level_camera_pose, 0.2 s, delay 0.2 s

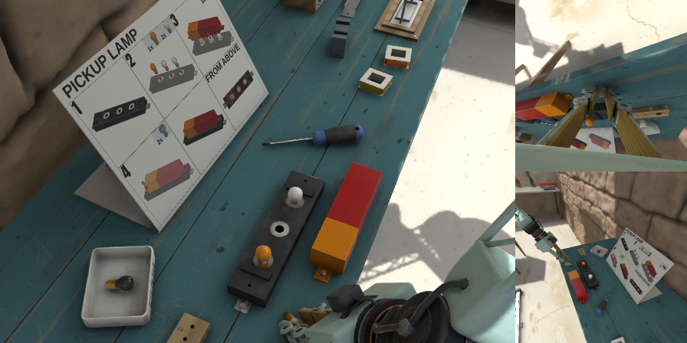R 67 770 381, -33 82 47, -82 0 -57, 24. Camera 801, 0 75 67, 100 0 0
R517693345467582547418500443024

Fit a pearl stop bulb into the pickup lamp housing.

R517686346470584546416500445019
